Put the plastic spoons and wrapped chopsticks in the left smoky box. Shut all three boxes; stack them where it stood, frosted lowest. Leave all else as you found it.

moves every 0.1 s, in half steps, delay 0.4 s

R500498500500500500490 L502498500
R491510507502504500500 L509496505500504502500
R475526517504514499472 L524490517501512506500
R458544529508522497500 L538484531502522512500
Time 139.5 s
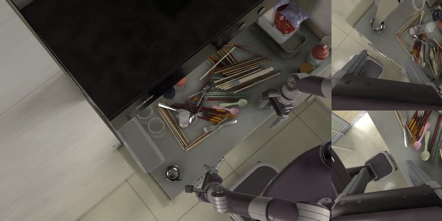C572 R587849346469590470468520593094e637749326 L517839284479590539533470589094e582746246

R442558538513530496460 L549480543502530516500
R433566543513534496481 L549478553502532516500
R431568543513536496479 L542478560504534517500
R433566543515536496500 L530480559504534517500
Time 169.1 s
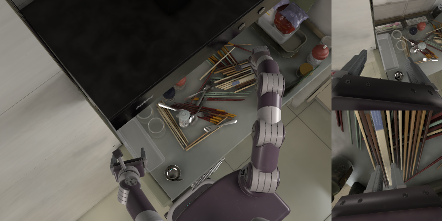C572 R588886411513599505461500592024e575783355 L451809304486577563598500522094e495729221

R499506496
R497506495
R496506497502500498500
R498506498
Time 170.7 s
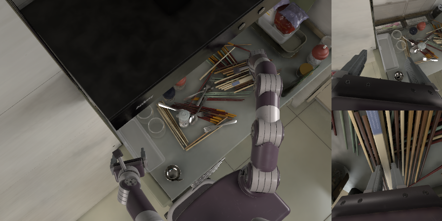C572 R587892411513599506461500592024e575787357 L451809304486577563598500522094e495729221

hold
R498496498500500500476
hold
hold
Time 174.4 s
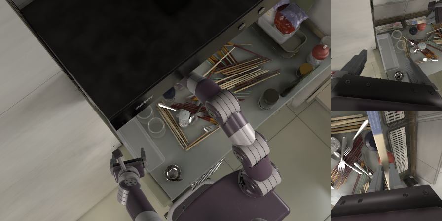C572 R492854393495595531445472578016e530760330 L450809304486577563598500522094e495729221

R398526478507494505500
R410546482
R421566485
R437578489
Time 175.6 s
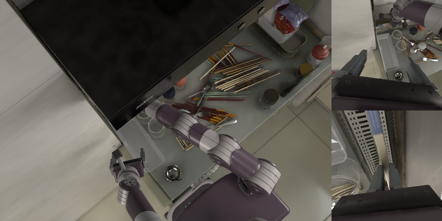C572 R440880384488592537441463572016e501805326 L450809303486577563598500522094e495729221

hold
hold
hold
hold
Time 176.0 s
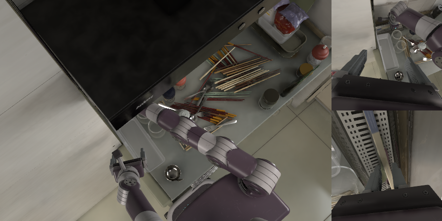C572 R438887385487592538441463572028e501816326 L450809304486577563598500522094e495729221

R506498499
hold
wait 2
R502498498
R502494498
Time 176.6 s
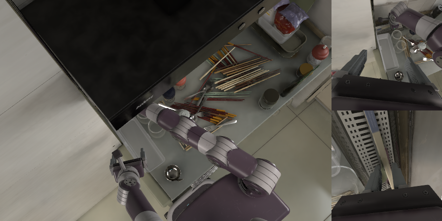C572 R439887385487592538441462572028e501815326 L450809304486577563598500522094e495729221

R507474495497502504500
R513448494495506509500
R525420493494508513500
R537408497492512515506
R543420508487516518500
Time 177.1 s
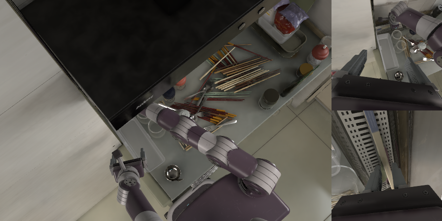C572 R439886385487592537441463572028e501814326 L450809304486577563598500522094e495729221

R548446519485518522510
R552464529484520526500
R555472538484520528507
R559476540484520526500
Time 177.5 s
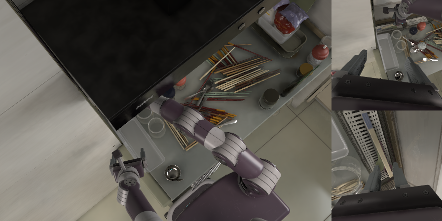C572 R444870385480592534452460578034e506790327 L450809303487577563598500521094e495729221

R561476541484520526508
R561476541484522528500
R561476541484522528507
R559474540484520528500
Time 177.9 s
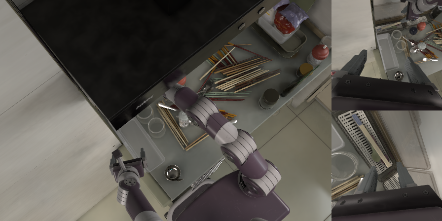C572 R455862392466590528472462588049e516777332 L450809304487577563598500521094e495729221

R559476540484520526507
R559478542484520526500
R559480542486520528507
R554486546486520528500
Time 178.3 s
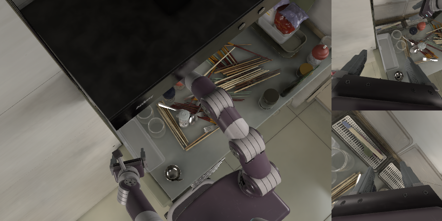C572 R469857401452584524494470595064e528773337 L450809304487577563598500521094e495729221

R551490551486520528507
R547502553484520526500
R545508557484522526506
R540512560486522528500
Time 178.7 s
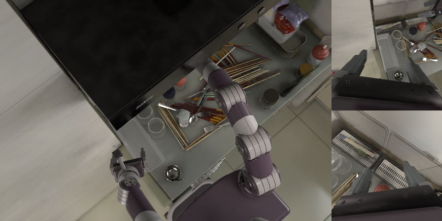C572 R481853411439576523514482597078e539773342 L450809304486577563598500521094e495729221

R538516560488520527503
R531514551489518523500
R523510537492514517500
R512504518497508510500
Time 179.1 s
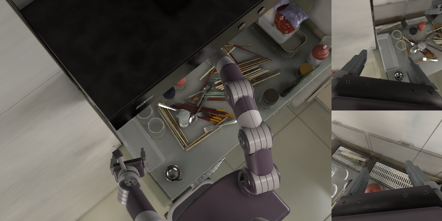C572 R491854423429565525532498595091e548781350 L450809304486577563598500521094e495729221

R504500503
hold
hold
R498498498
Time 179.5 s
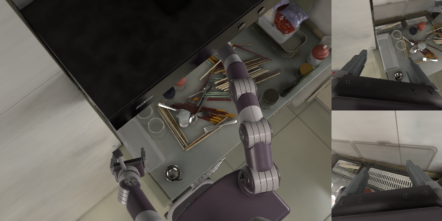C572 R497857434422556529542512590094e554793356 L451809304486577563598500521094e495729221

hold
B500496500
B500483500
B500468500
B500457500
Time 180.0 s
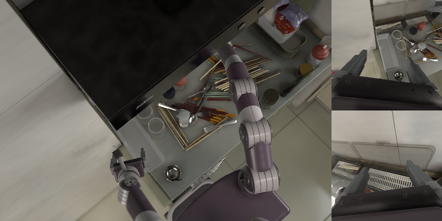C572 R497858434422556529542512590094e554794356 L450809304486577563598500522094e495729221

B500455500
B500461500
B500475500
hold
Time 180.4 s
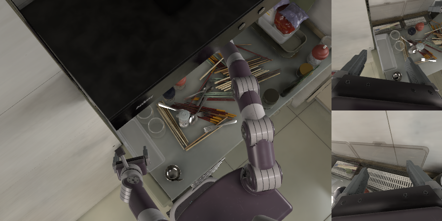C572 R501857437423556530542511590094e560794361 L454809307487576563598499522094e501729225

hold
hold
hold
hold
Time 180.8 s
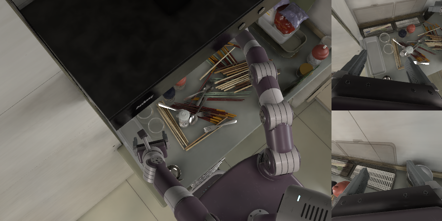C572 R517858449422555529542512590094e572794371 L470809320486577562598500521094e513729235

hold
hold
hold
hold
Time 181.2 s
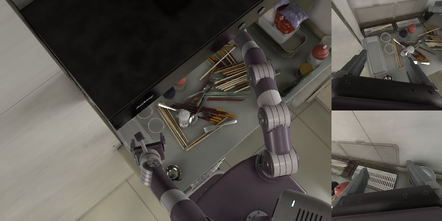C572 R515857448422556529542511590094e572794371 L468809318487576563598499522094e513729235

hold
R492508501
R481520503
R471532506500498500500
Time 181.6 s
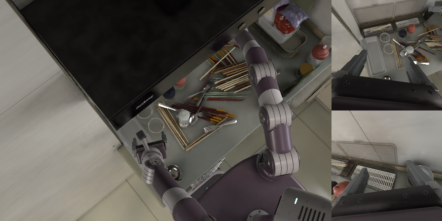C572 R516858448422556529542512590094e572794371 L469809318486577563598500521094e513729235

R464538509
R462538509
R463534507
R467524504
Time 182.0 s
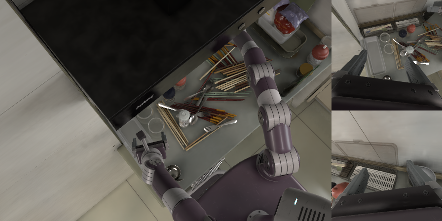C572 R513860449422556529542512590094e571797371 L469809318486577563598500522094e513729235

R470514500502500500500
R483504492
R497498481
R508490475
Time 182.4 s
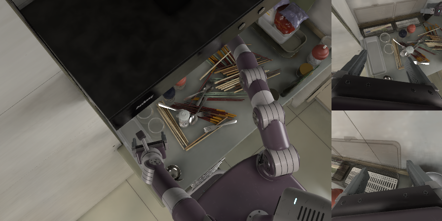C572 R505868451422556528541512590094e567810373 L469809318486577563598500522094e513729235

R514490472
R515492476
R511494481
R506496489
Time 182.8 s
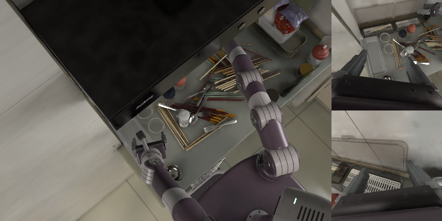C572 R502870450422556528541511590094e565811372 L469809318486577563598500522094e513729235

R503496494
R513498492
R528496488
R541494483
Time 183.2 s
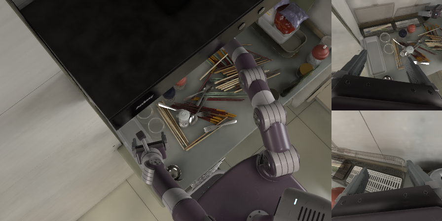C572 R504869445422556529541511590094e566803370 L469809318486577563598500522094e513729235

R547494480
R545494482
R534496487
R517498490
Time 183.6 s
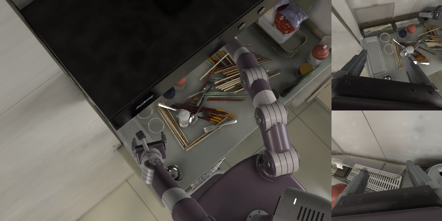C572 R507869444422556529541511590094e568801370 L468809318486577563598500521094e513729235

R505498495
hold
hold
hold
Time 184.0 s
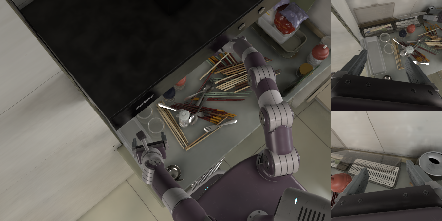C572 R517868441422556529541511590094e573796369 L469809318486577563598500521094e513729235

hold
R498496498
hold
R499496496
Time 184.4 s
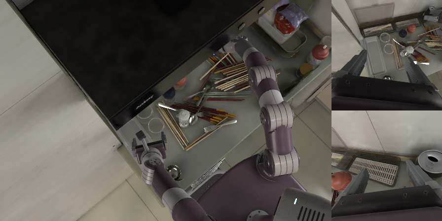C572 R517868441422556528541511591094e573796369 L469809318486577563598500521094e513729235

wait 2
R500498498
R498494500501496496496
R494488503503492492500
R487482504506486487486
R482478502511480481500
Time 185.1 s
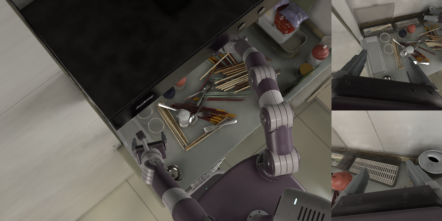C572 R517868440422556528541511591094e573795368 L469809318486577563598500522094e513729235

R478480495511476477491
R477486489511474477500
R478496481511476477491
R477498477511476477500
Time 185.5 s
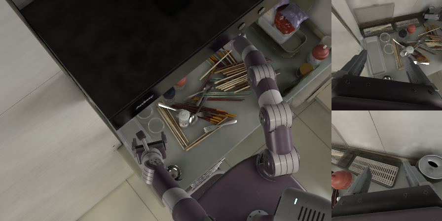C572 R515866441424560525536507593080e572795369 L469809318486577563598500522094e513729235

R474498472511476477491
R474500470511476477500
R474502470511474477491
R472502470511474477500
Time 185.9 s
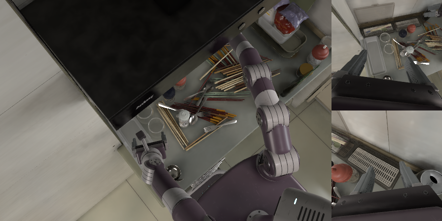C572 R511864439431570517518494598062e567793370 L469809318486577563598500522094e513729235

R472502470511476477491
R474500470511476477500
R476502470509474477491
R476504472509476477500
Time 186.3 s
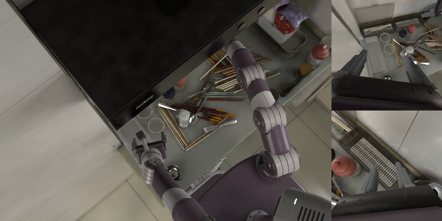C572 R505865434441580511497484599044e561791368 L469809318486577563598500522094e513729235

R474506472511476475491
R474508472511476477500
R474512472511474477492
R474518472511474477500
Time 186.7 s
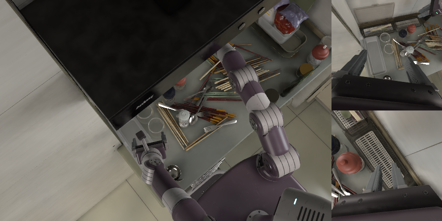C572 R499865428454588508475479594026e554789365 L468809318486577563598500522094e513729235

R473522474511476477493
R477526479511478479500
R482526481508484485500
R488526486e483516494
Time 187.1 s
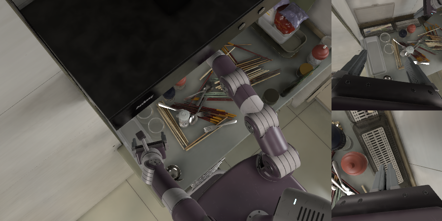C572 R493868422468594508454477586008e546790362 L468809318486577563598500522094e513729235

R491524491e490514499
R495526493e494518499
R497524495
R499518496
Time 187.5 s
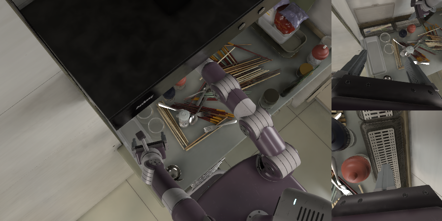C572 R488874418481598511438480575000e539796359 L468809318486577563598500522094e513729235

R501512496
hold
R501500496
R497484494
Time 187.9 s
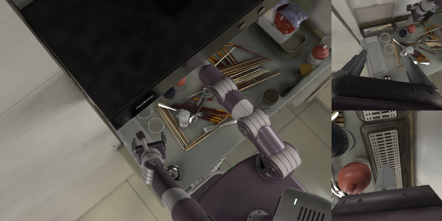C572 R487880417482598511437480575000e537799359 L468809318486577563598500522094e513728235

R486468482500500500510
R470458466500500500508
R455468447500500502507
R442484436
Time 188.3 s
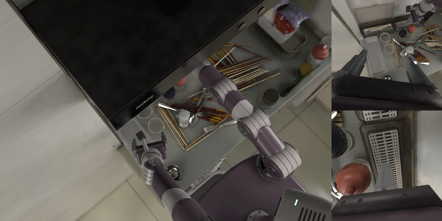C572 R486880417481598512437479575000e537800359 L468809318486577563598500522094e513728236

R439498431502500500515
R439508427
R444508426
R450510422500498502500
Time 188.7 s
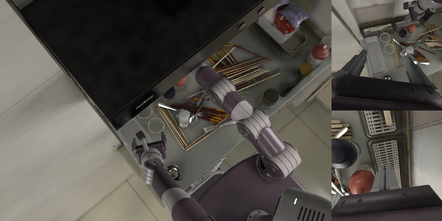C572 R480874410481597512437479575008e534793355 L468809318486577563598500522094e513728235

R457512430
R469510445
R483506465500500500503
R494500485
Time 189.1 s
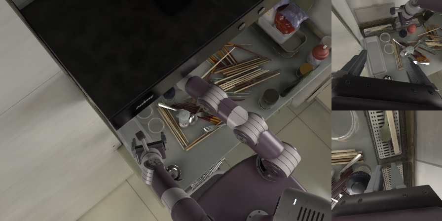C572 R467875394481597513437478575023e526791346 L468809318486577563598500522094e513728236

hold
hold
hold
hold
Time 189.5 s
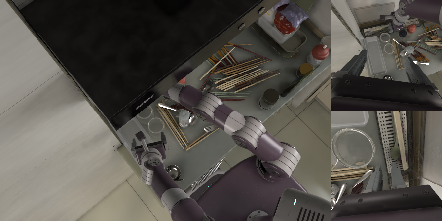C572 R459877383481597513437478574026e522790340 L468809318486577563598500522094e513728236

hold
hold
hold
R502500500
R504500501
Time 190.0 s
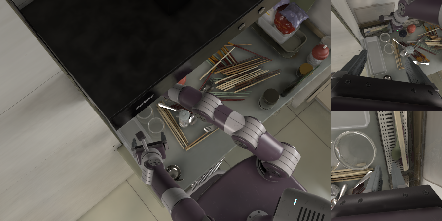C572 R459877382481597513437478574026e522790340 L468809318486577563598500522094e513728236

hold
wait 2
R500510500500500502500
R500526502
R497536504
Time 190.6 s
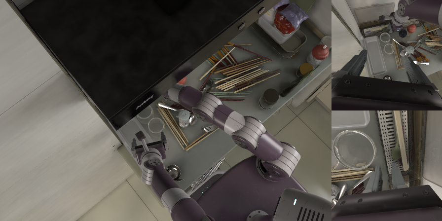C572 R459877382481597513437478574026e522790340 L468809318486577563598500522094e513728236

R495540505
R495534503
R496524501
R498512500
hold
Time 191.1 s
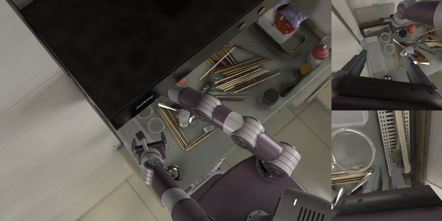C572 R459882383480597513437478574026e522795341 L468809318486577563598500522094e513728236

hold
R502496500500500500475
hold
hold
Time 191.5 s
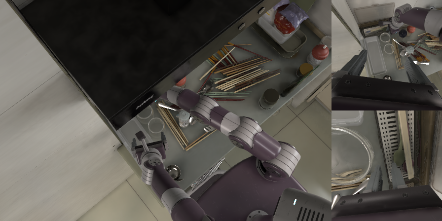C572 R458889384480597512437478574026e521802341 L468809318486577563598500522094e513728235

hold
R504498499
R509498505
R518496515
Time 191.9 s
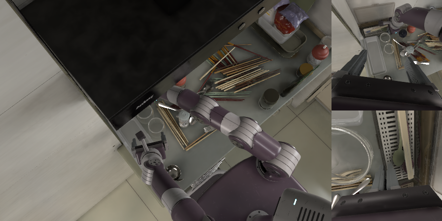C572 R458888384480597512437478574007e521802341 L468809318486577563598500522094e513728235

R527494524
R533490527 L503500505
R529490522 L501506522502500500500
R522486517 L496512546504502501500
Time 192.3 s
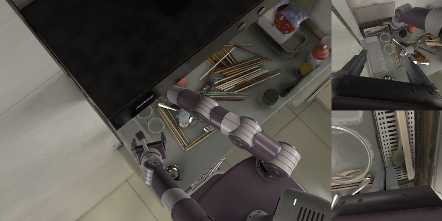C572 R458888384480597512437478574007e521801341 L468809318486577563598500522094e513728235

R509470507 L492520572506502503500
R500448498e502484498 L489526591508502503500e453514578
R499422496e507444493 L490528600510502501500e454524583
R506406501 L490528600510502501500
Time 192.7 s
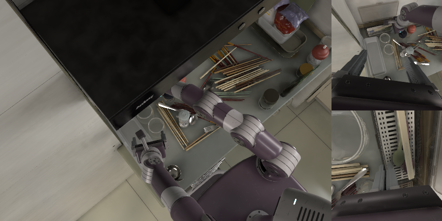C572 R464887389480597512437478574007e524798344 L468810320487576563598499521094e512728237

R530416518 L490528600510502503500
R551442539498502500500 L489526597512502504500
R569470556496502499500 L486526599512502504500
R578490565496500497500 L478526600510502503500
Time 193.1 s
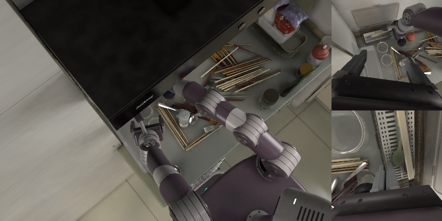C572 R465877390480597513437478574007e526791344 L465816339487573567598499520094e502731253

R582498568 L471528597
R578500565498502498500 L463530592
R563498553 L457530589
R547498537500500500500 L454528585
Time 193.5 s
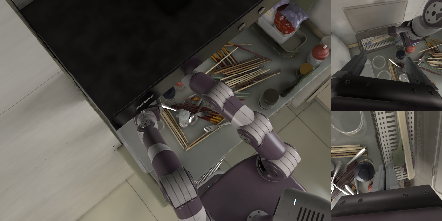C572 R474865398481597511437479575007e532781347 L462823361487569571598500518094e495741270

R528500518500500500500 L458522569
L469516550
L482506526
L493498507
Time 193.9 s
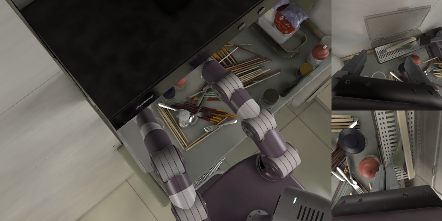C572 R490865412482598509437481575007e540782355 L455831382487568572598500517094e487753287

hold
hold
hold
hold
